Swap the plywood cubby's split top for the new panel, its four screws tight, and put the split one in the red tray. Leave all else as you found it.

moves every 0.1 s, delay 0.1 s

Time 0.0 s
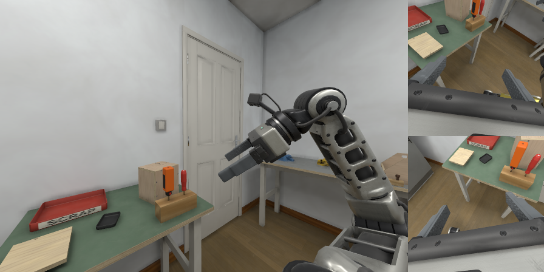C503 R513522331425560527525489596110e591551316 L423522264527550582595500469110e396555181 E441503

hold
E509506
E531522
E563544
E596566
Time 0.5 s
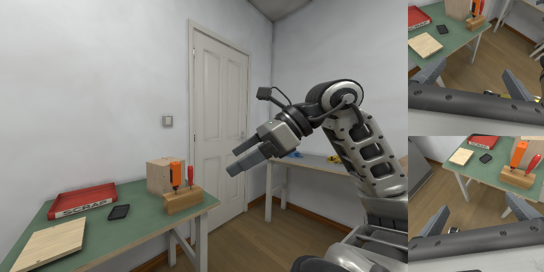C506 R520521330427560532532489594110e597550309 L426521269533550580592500462110e393553189 E445506

E622584
E637594
E639596
E629589
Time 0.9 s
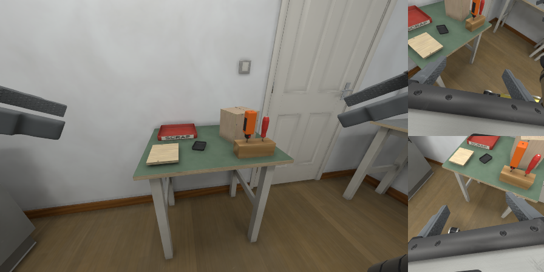C527 R569513306453560565575489565110e625542249 L457513301569550552561500420110e388545249 E475527

E606573
E573550
hold
hold
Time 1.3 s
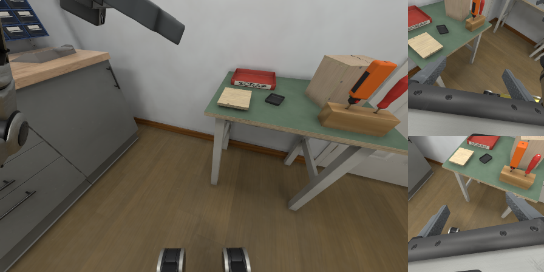C544 R596507271486560578596489526110e621536196 L493507315585550518520500402110e407539298 E501544

hold
hold
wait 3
R500499500 L500499500
R500494500e500494500 L500494500e500494500
